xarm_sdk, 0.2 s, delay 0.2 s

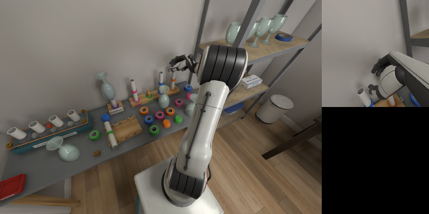R 705 -303 263, 60 58 -54, 75 -64 15, 43, tips 21 34 176, 34 98 178, 9 99 178, -14 56 92, -30 55 84. Base. Camera 11 121 763, 58 -28 -76, -44 -90 0
arm.set_servo_cartesian([704.5, -303.4, 263.1, 164.7, -55.6, 62.4])
arm.set_gripper_position(271)
arm.move_thumb(21.0, 34.0, 176.2)
arm.move_index(33.8, 98.3, 178.2)
arm.move_middle(8.6, 99.1, 177.8)
arm.move_ring(-13.9, 56.4, 92.2)
arm.move_little(-30.4, 55.4, 83.9)
base.move(0.0, 0.0, 0.0)

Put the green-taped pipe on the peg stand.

arm.set_servo_cartesian([680.0, -220.0, 261.3, 157.2, -48.7, 83.6])
arm.set_gripper_position(270)
arm.move_thumb(21.2, 33.3, 176.2)
arm.move_index(33.9, 98.9, 178.1)
arm.move_middle(8.6, 98.9, 177.8)
arm.move_ring(-13.9, 57.5, 94.0)
arm.move_little(-30.0, 55.4, 84.1)
